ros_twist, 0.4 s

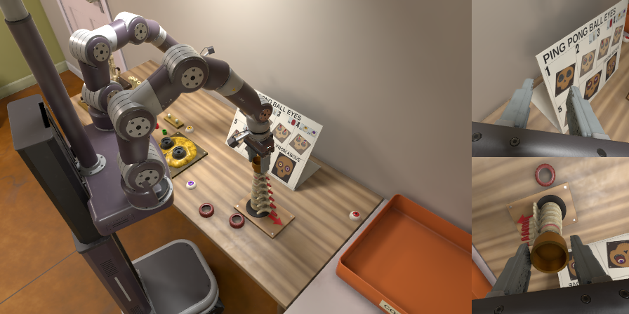R 417 -200 255, 0 -1 -100, -11 99 -1, 53. L 541 240 268, 65 -50 -58, -61 -79 -1, 46. Base. Camera -6 -872 1093, 32 63 -71, 87 -49 -5

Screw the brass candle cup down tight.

right_twist: {linear: {x: 0.001, y: -0.002, z: -0.001}, angular: {x: 0.03, y: 0.00, z: 2.06}}
right_gripper: {position: 0.053}
left_twist: {linear: {x: 0.000, y: 0.000, z: 0.000}, angular: {x: 0.00, y: 0.00, z: 0.00}}
left_gripper: {position: 0.046}
cmd_vel: {linear: {x: 0.000, y: 0.000}, angular: {z: 0.000}}
